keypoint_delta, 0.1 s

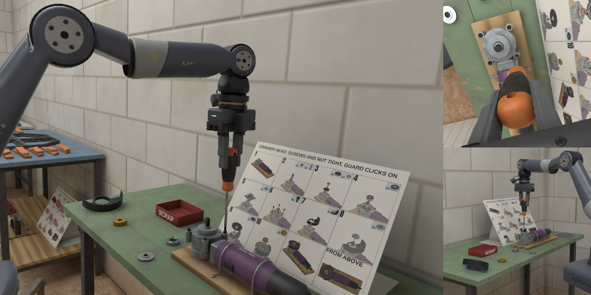R 28 163 747, 1 100 0, 71 -1 70, 31. Camera 411, 1 17 98, 100 -6 0

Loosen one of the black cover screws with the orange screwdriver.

R501503500530499517468499485
